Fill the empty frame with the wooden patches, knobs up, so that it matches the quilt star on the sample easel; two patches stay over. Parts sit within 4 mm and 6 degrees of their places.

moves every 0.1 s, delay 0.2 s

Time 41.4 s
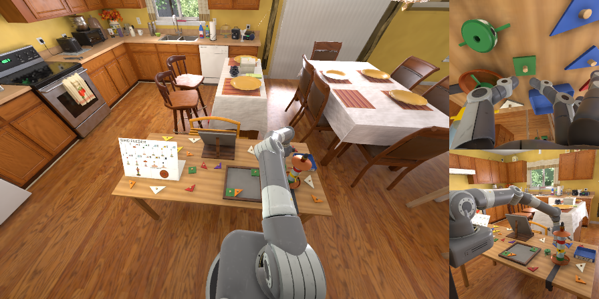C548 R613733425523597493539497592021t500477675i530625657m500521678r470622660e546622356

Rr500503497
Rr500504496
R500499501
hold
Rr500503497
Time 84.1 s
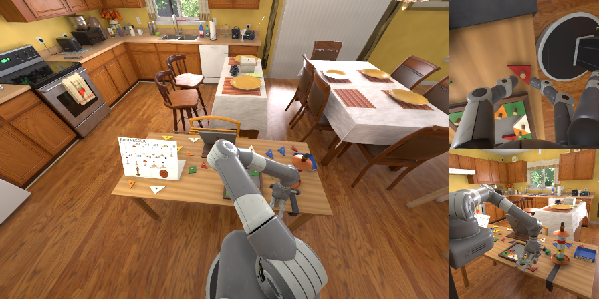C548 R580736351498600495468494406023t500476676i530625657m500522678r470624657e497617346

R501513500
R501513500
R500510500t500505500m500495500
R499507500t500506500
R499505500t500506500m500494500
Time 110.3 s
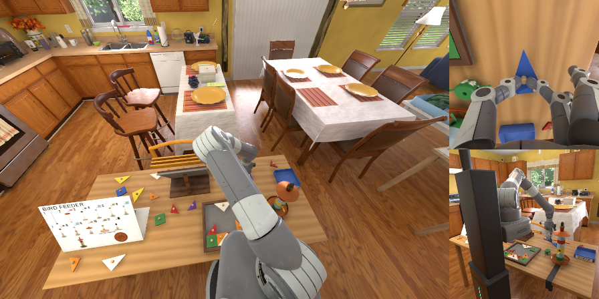C548 R530731391500600506503494600007t500483676i530594677m500514678r470599675e487591333

R477500471499542500500e466509469
R478501470500541500500e471507469
R480500470500541500500e473507468
R481500469499542500500
R482500469499542500500
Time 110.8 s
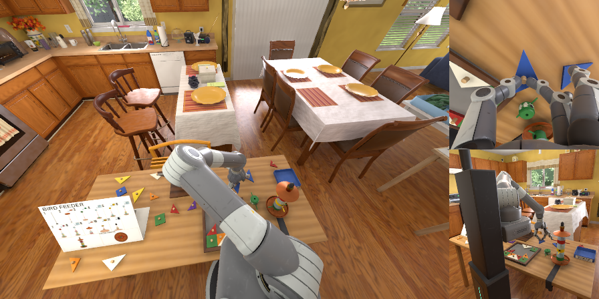C548 R517731376505600504574494567007t500483676i530594677m500514678r470599675e468595316

R483501467500542500500
R484500466500541500500
R485500466500541500500e482507466
R487500466499542500500
R488501466499542500500
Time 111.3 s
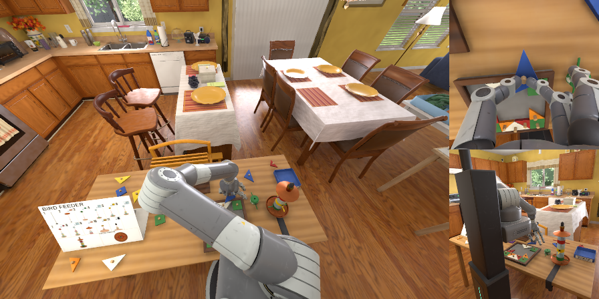C548 R507730358506600500600494493007t500483676i530594677m500514678r470599675e456597299

R490500466500541500500
R491500467500539500500
R493501472499533500500e493503477
R495503478499526500500
R497503487499516500500
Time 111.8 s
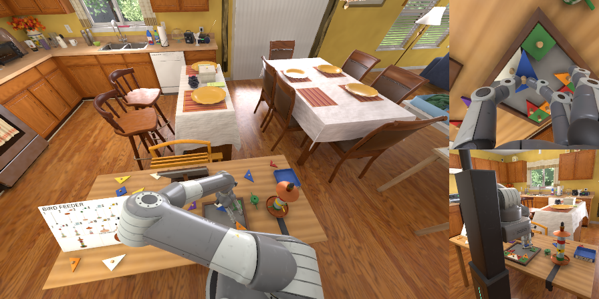C548 R500731339504600496565494424007t500483676i530594677m500514678r470599675e449599282

R499503493499507500500
R500502498500502500500
hold
R499499500500500500500
R500500500
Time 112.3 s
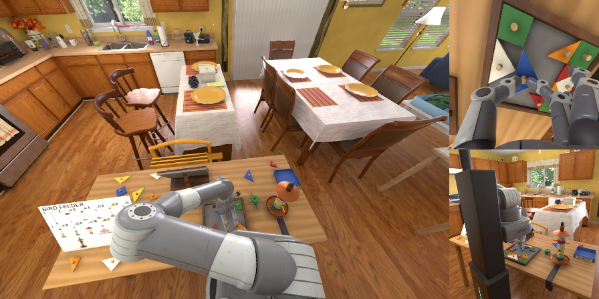C548 R499732332503600494541494409007t500483676i530594677m500514678r470599675e448601277

R500501500
R500506499500501500500
R500512499501502500500
R501512499501502500500
R501508500
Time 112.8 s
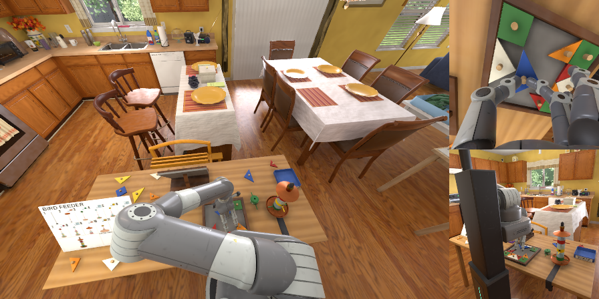C548 R498733332503600494541494409007t500483676i530594677m500514678r470599675e447602277

R500507500
R500507500
R500506500
R500504500
R500502500
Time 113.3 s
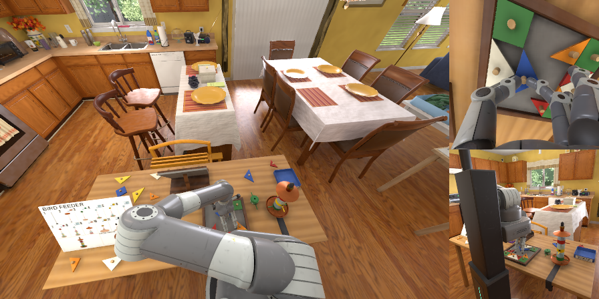C548 R499738332503600495539495408007t500483676i530594677m500514678r470599675e447607278

hold
hold
Rt500508497m500490496
Rt500503499m500496499
Rt500499500m500501500
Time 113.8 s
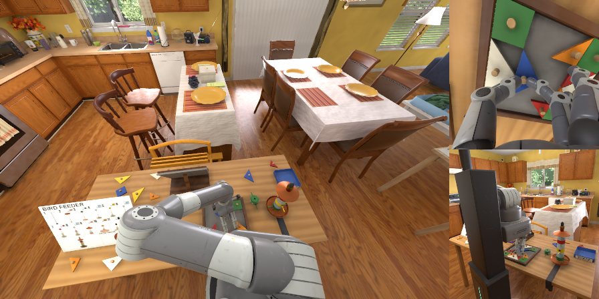C548 R499740332503600495539495408007t500483675i530594677m500514678r470599675e447608278

Rt500498500m500502500
Rt500496500m500503500
hold
hold
Ri500515492m500502500r500512492
Rt500497500i500517491m500504500r500519488
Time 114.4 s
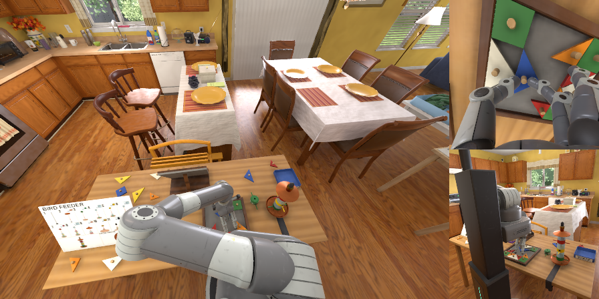C548 R499740332503600495539495408013t500480676i530594677m500517678r470599675e447608278

R500495500i500517490r500519487
R500490501i500515489r500514490
R501485503500499500500i500513490
R502482507500498500500i500510492
R504485519500495500500i500506495r500505496e504491511
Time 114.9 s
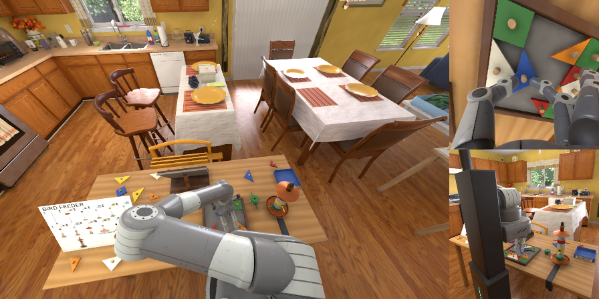C548 R499738332502600495539495408021t500477676i530612667m500521678r470618663e447606278

R507490532499491500500r500505496e505498523
R510495547499487500500
R514499557500484500500
R520500561500483500500
R523499562500482500500r500502498e522510551
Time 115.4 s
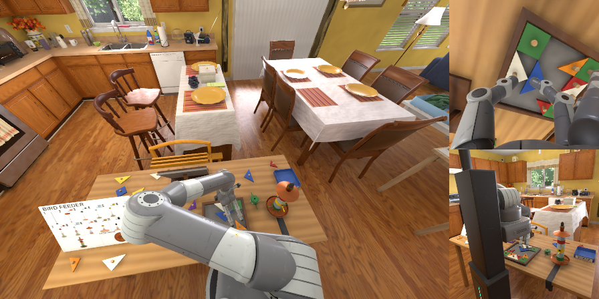C548 R502731346503600495552494415022t500476676i530624657m500522678r470624658e450602288

R528499561501482500500e525511549
R531500559501483501500e529509548
R535500556501483501500e533509547
R538500554501482500500
R542500551501482500500r500503497
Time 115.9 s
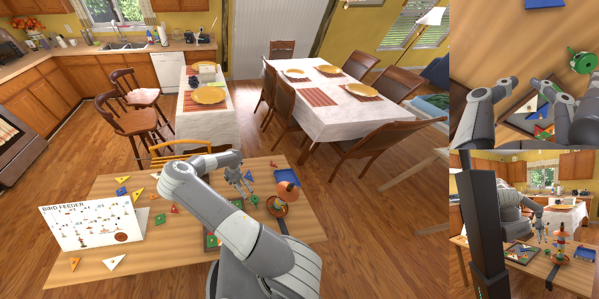C548 R514731376505600495575493434022t500476676i530624657m500522678r470623659e464607316

R545500548501482500500
R549500544501482500500
R552499540501482501500e546509532
R555500536502482501500
R557500532502483500500
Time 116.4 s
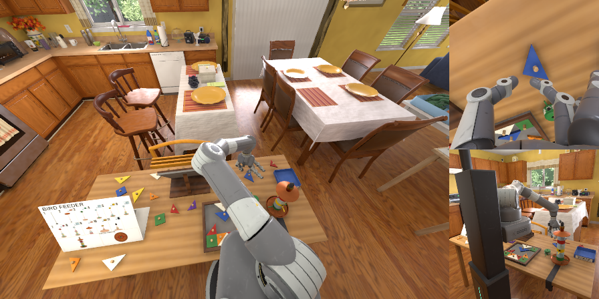C548 R536731405506600497593493464022t500476676i530624657m500522678r470622659e487612339

R560500528501483500500
R561500525501482500500
R561501521501482500500e554512515
R558503517501483500500e551514510
R549507513501486500500
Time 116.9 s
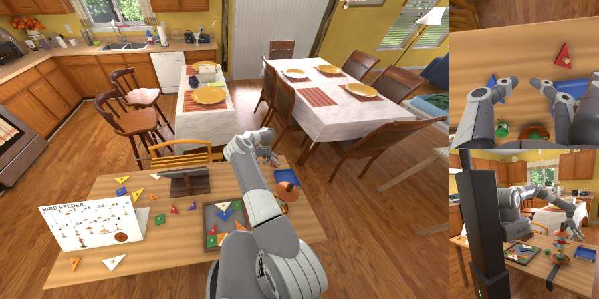C548 R572731424506600499600494502022t500476676i530624657m500522678r470622659e517617353

R538510509502490501500
R523511504502494500500
R510508502501497500500
R501505501
hold
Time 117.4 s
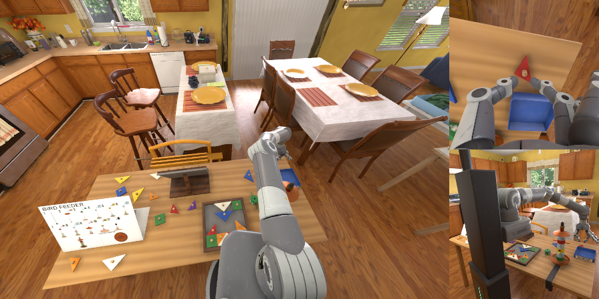C548 R596734430506600501597494524022t500476676i530624657m500522678r470622659e540625356

hold
hold
hold
R500506501
R500513501
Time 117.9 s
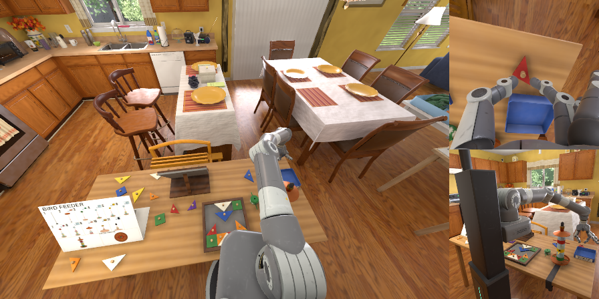C548 R597736430506600501596494526022t500476676i530624657m500522678r470622659e541626356

R499514500
R499511500t500504500m500496500r500502498
R500507500t500505500m500495500
R500504500m500495500
R500502500t500505500m500495500
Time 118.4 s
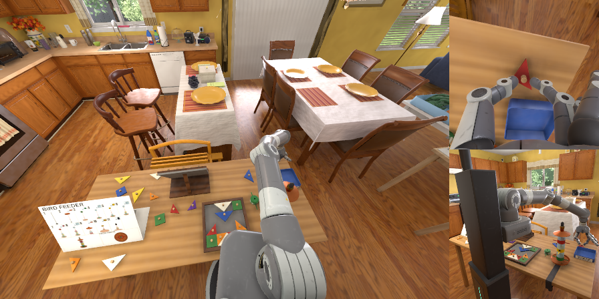C548 R597741431506600501596494526021t500477676i530624657m500521678r470622659e543630356

R501500499t500505500m500495500
R501500499t500505500m500495500
Rt500501499m500496498
Rt500505498i500496503m500490496r500501499
Rt500509496i500493506m500485493r500497503
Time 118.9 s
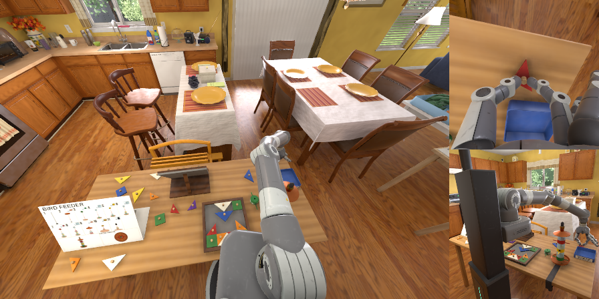C548 R597742431506600501596494526010t500483676i530624657m500516679r470621660e543631356

R500499500t500510496i500492506m500484493r500493506
R500494500t500511496i500492506m500484493r500492506
R500488500i500492506r500492506
R497482500i500492505r500494505
R493478498500502500500i500492505r500494504
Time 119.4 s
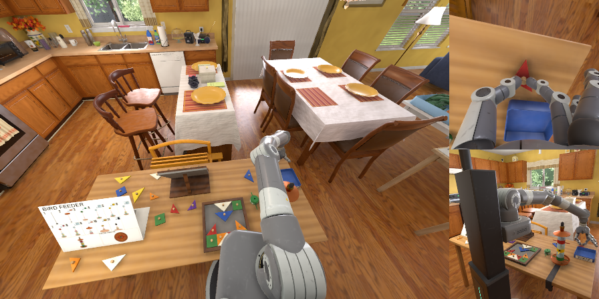C548 R597742431506600501596494526007t500483676i530617663m500514678r470617664e543630356

R481480495500505500500i500492505r500497502e473483499
R468484492500508500500i500492505
R453491487499512500500i500492505
R444497481499514499500i500492504
R440500476499515499500
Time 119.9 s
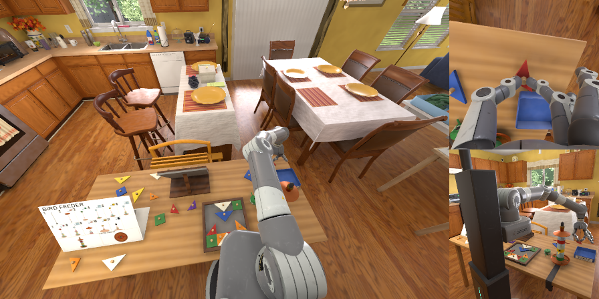C548 R588732429505600502598494519007t500483676i530604672m500514678r470605672e531620356

R440500472499516500500e443489481
R442500467499517500500i500497501e444490477
R445501463499517500500e447488473
R449500458499516500500e451488471
R452500453499516501500e454487468
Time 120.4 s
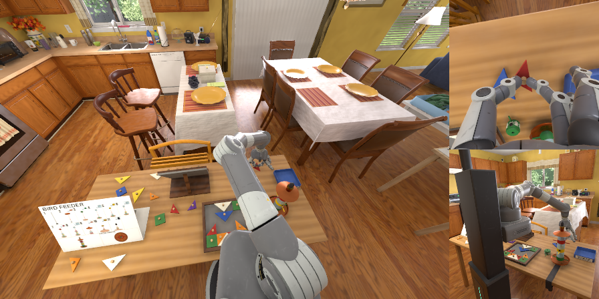C548 R560731417506600500600494493007t500483676i530596676m500514678r470605672e501613347

R457500449499516501500e456489465
R462501445499516500500
R467500442499516500500
R473500440499516500500
R479500437499516500500e472489461
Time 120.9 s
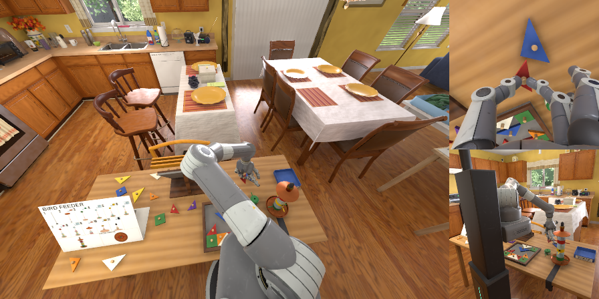C548 R532731388506600498591494459007t500483676i530594676m500514678r470605672e475606328

R483501436499516500500e475490461
R487501436499516500500e480490464
R492501439499515500500e483492467
R496501449499512501500e488495474
R498503460499509501500
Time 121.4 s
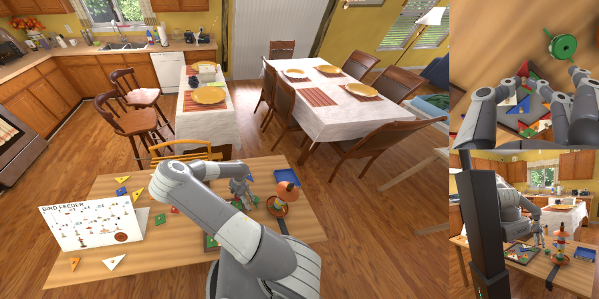C548 R520731354505600497574494433007t500483676i530594676m500514678r470605672e460599306

R499503475499506500500
R499502488499503500500
R500502496
R500501500499500500500
hold
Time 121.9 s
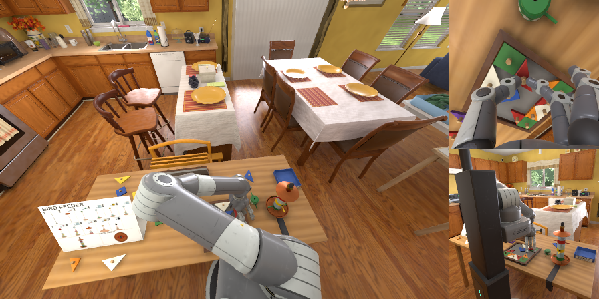C548 R519732335504600496563495422007t500483676i530594676m500514678r470606672e455597296

R500500500
R501500500
hold
R501500500
R501500500
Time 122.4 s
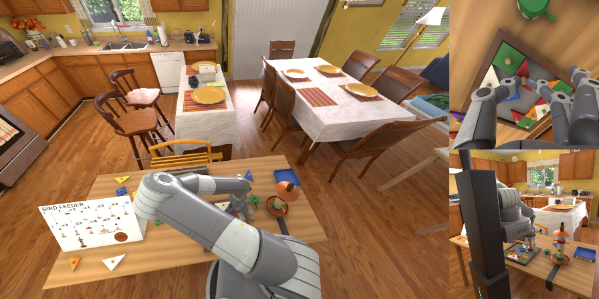C548 R519732335504600495563494422007t500483676i530594676m500514678r470606672e455597297

hold
R501500500
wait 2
R500506499
R500513499
R500512500
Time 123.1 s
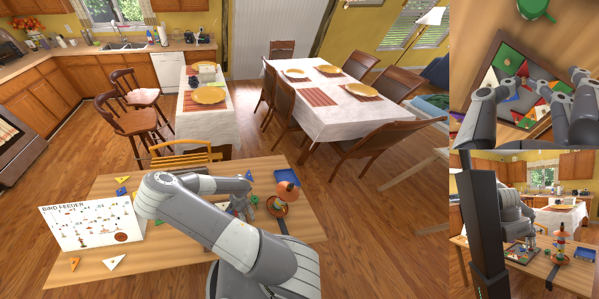C548 R519732335504600495563494422007t500483676i530594676m500514678r470606672e455597297

R500508500
R500507500
R500507500
R500506500
R501505500
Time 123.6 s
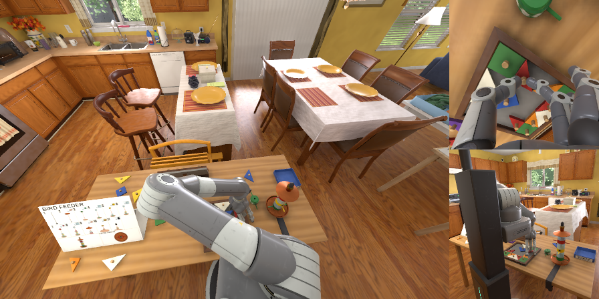C548 R519738335504600495563494422007t500483676i530594676m500514678r470606672e455602299

hold
hold
R502498500
R502493500
R501492500
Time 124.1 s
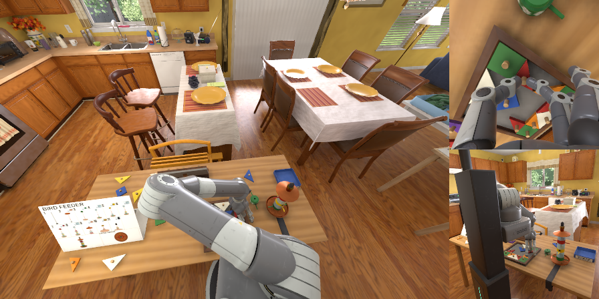C548 R519739335504600495563494422007t500483676i530594676m500514678r470606672e455604299

R500493500
hold
R500498500
hold
hold
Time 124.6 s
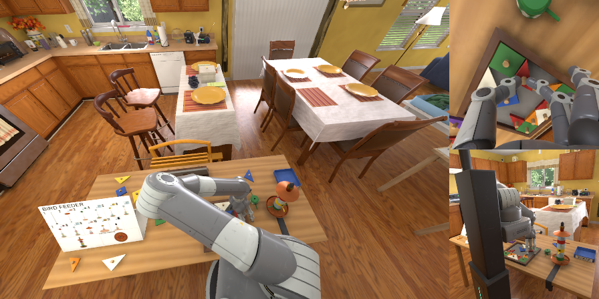C548 R519736335504600495563494422007t500483676i530594676m500514678r470606672e455601299

R500500500500500502500
R500499500500499504500
R501499500500499505500
R501499500500500504500
R501502500500500502500e502503506
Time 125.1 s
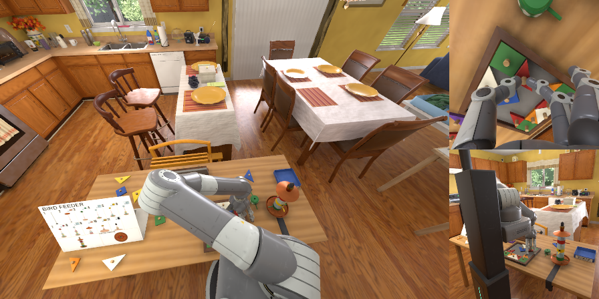C548 R519736335500600495563497423007t500483676i530594676m500514678r470606672e456600300

R501506500e499508503
R501508500m500485494e499510502
R500507500
R500505500
R500505500
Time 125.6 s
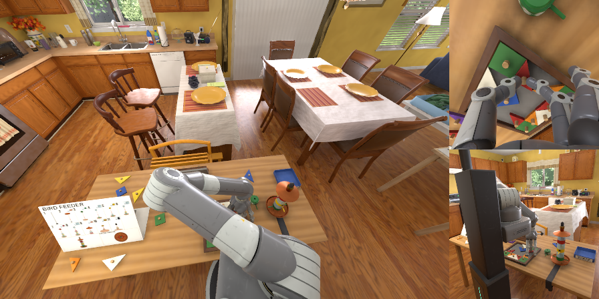C548 R519738335497600495563498423007t500483676i530594676m500514678r470606672e457602304

hold
hold
R501498500
R501494500
R501492500
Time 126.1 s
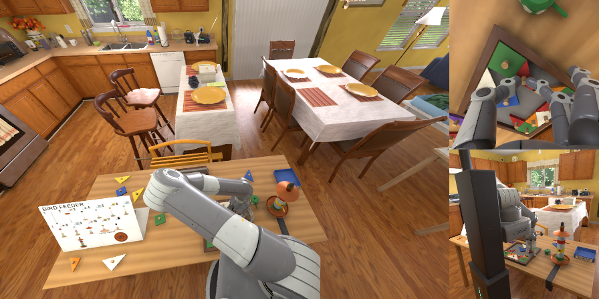C548 R519739335497600495564498423007t500483676i530594676m500514677r470606672e457603304

R500493500
R500496500t500508497m500490497r500502499
Rt500505498i500501500m500494499
Ri500503499m500494498r500503498
Ri500504498r500503498
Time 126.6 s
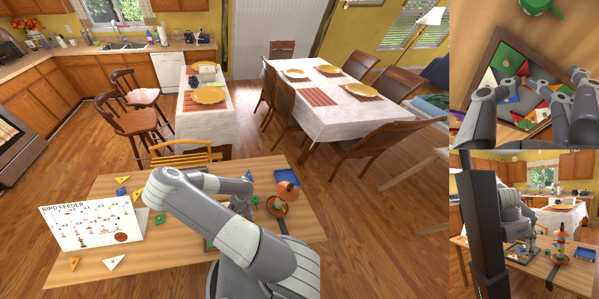C548 R519736335497600496564498423007t500483676i530594676m500514678r470606672e457600303

R500500500500500501500r500503498
R500502500499500502500
R501504500498499504500
R501506500i500502499r500501499
R500506500
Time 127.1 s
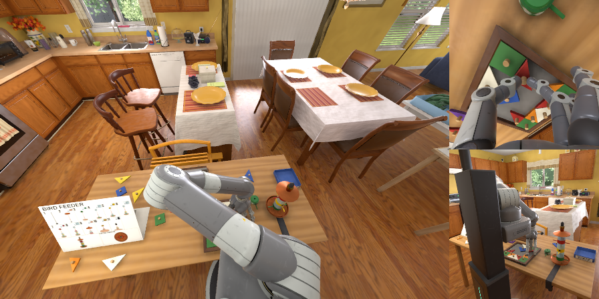C548 R519737335495600495564499423008t500483676i530598674m500515679r470610669e458600305

R499506499
R500505500
hold
hold
hold
